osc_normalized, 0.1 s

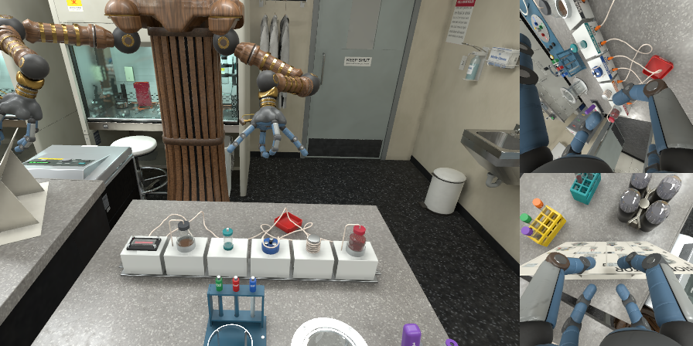R 700 -461 382, 24 -44 -87, -91 21 -35, 63, tips 0 -40 179, 41 0 179, 0 42 179, -42 0 179. L 676 455 337, 57 4 -82, -76 -35 -55, 35, tips 0 28 163, 146 0 157, 0 -27 163, -145 0 158. Base. Camera 1704 433 812, -88 -1 -47, -2 100 2

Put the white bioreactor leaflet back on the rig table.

[0.009, -0.022, -0.048, 0.000, 0.000, 0.000, 0.45, 0.000, 0.020, 0.000, -0.023, 0.000, 0.001, 0.000, -0.019, 0.000, 0.019, 0.000, 0.000, 0.000, 0.000, 0.000, 0.000, 0.000, 0.000, 0.64, 0.000, 0.000, 0.000, 0.000, 0.000, 0.000, 0.000, 0.000, 0.000, 0.000, 0.000, 0.000, 0.000, 0.000, 0.000]
